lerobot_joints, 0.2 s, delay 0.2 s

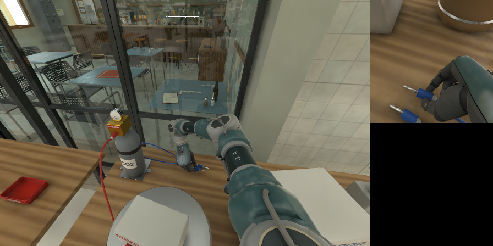R joints 75 49 -109 46 -66 101 60, 437 -444 38, -35 -35 -87, -56 82 -11, 3, tips 15 34 124, 16 60 125, 6 44 69, -10 40 60, -21 40 55. Torso joints 730. Base. Head -44 36. Camera 117 -67 667, 58 -56 -59, -70 -72 0
{"j1.pos": 75.1, "j2.pos": 48.7, "j3.pos": -109.0, "j4.pos": 45.7, "j5.pos": -65.6, "j6.pos": 100.9, "j7.pos": 60.5, "grip.pos": 3, "thumb_x.pos": 14.8, "thumb_y.pos": 34.3, "thumb_z.pos": 124.0, "index_x.pos": 15.9, "index_y.pos": 59.9, "index_z.pos": 125.2, "middle_x.pos": 6.1, "middle_y.pos": 43.8, "middle_z.pos": 68.5, "ring_x.pos": -9.6, "ring_y.pos": 39.8, "ring_z.pos": 60.2, "little_x.pos": -21.1, "little_y.pos": 39.6, "little_z.pos": 54.5, "t1.pos": 729.8, "forward.pos": 0.0, "left.pos": 0.0, "turn_left.pos": 0.0, "pan.pos": -44.1, "tilt.pos": 35.7}

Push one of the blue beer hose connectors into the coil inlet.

{"j1.pos": 79.2, "j2.pos": 49.8, "j3.pos": -109.8, "j4.pos": 49.5, "j5.pos": -65.0, "j6.pos": 103.0, "j7.pos": 63.5, "grip.pos": 0, "thumb_x.pos": 16.8, "thumb_y.pos": 46.4, "thumb_z.pos": 120.0, "index_x.pos": 17.7, "index_y.pos": 48.6, "index_z.pos": 121.0, "middle_x.pos": 6.2, "middle_y.pos": 43.9, "middle_z.pos": 63.6, "ring_x.pos": -9.6, "ring_y.pos": 40.8, "ring_z.pos": 57.3, "little_x.pos": -21.1, "little_y.pos": 40.6, "little_z.pos": 52.5, "t1.pos": 729.8, "forward.pos": 0.0, "left.pos": -0.1, "turn_left.pos": 0.0, "pan.pos": -44.1, "tilt.pos": 35.7}
